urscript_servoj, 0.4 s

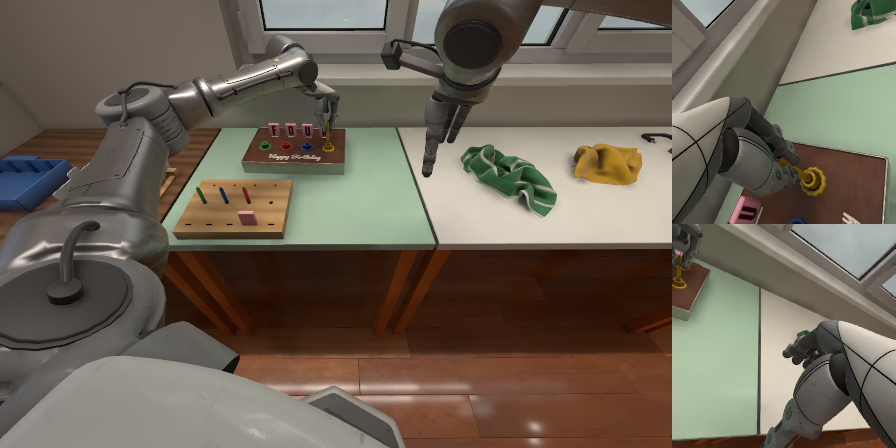R joints 106 37 -69 98 -105 92 -97, 560 54 247, 0 0 -100, 100 0 0, 104, tips 9 -10 133, 25 112 135, 7 113 135, -11 113 131. L joints 68 65 -57 80 82 -58 8, 790 386 118, 1 0 -100, -93 37 -1, 1, tips 17 -41 135, 26 -57 136, 7 -58 136, -11 -45 66. Torso joints 570. Base. Camera 127 36 487, 60 29 -74, 43 -90 0
servoj([1.8515, 0.6482, -1.1958, 1.7099, -1.8375, 1.6141, -1.7001]) # right
rq_move(0) # right
set_thumb([0.009, -0.010, 0.133]) # right
set_index([0.025, 0.112, 0.135]) # right
set_middle([0.007, 0.113, 0.135]) # right
set_ring([-0.011, 0.113, 0.131]) # right
servoj([1.1931, 1.1315, -0.9892, 1.4018, 1.4375, -1.0187, 0.1474]) # left
rq_move(253) # left
set_thumb([0.017, -0.041, 0.135]) # left
set_index([0.026, -0.057, 0.136]) # left
set_middle([0.007, -0.058, 0.136]) # left
set_ring([-0.011, -0.045, 0.066]) # left
set_torso([0.570])
set_base([0.000, 0.000, 0.0000])

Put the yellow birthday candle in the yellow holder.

servoj([1.1771, 1.1260, -0.9910, 1.4031, 1.4265, -1.0036, 0.1504]) # left
rq_move(255) # left
set_thumb([0.018, -0.046, 0.133]) # left
set_index([0.025, -0.055, 0.135]) # left
set_middle([0.007, -0.055, 0.135]) # left
set_base([0.000, 0.000, -0.0002])
